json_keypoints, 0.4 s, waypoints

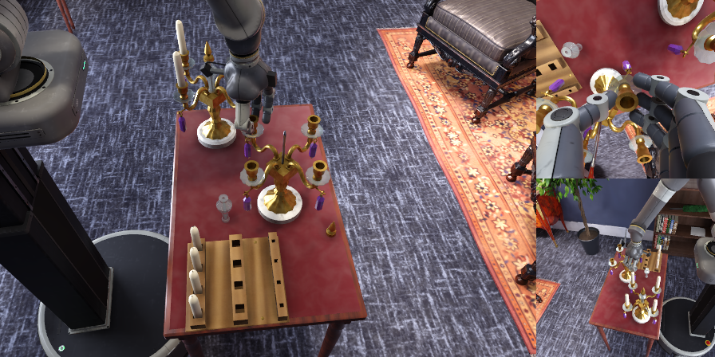R 520 13 255, 7 5 -100, 44 90 7, 24, tips 0 -24 175, 30 18 177, 0 24 178, -30 17 177. Base. Camera 421 -699 917, 12 62 -78, 98 -17 2
{"arm": {"points": [511.0, 7.6, 374.1, 510.3, -6.6, 252.9, 529.7, 33.0, 256.2], "thumb": [0.0, -23.6, 175.3], "index": [30.3, 18.3, 176.8], "middle": [0.0, 23.9, 178.3], "ring": [-30.3, 17.4, 176.9]}, "base": [0.0, 0.0, 0.000]}

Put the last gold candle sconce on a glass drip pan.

{"arm": {"points": [510.9, 7.7, 374.4, 509.4, -8.4, 253.0, 530.5, 34.8, 256.6], "thumb": [0.0, -26.4, 175.3], "index": [30.3, 20.8, 176.8], "middle": [0.0, 26.6, 178.4], "ring": [-30.3, 19.9, 176.9]}, "base": [0.2, 0.0, 0.000]}
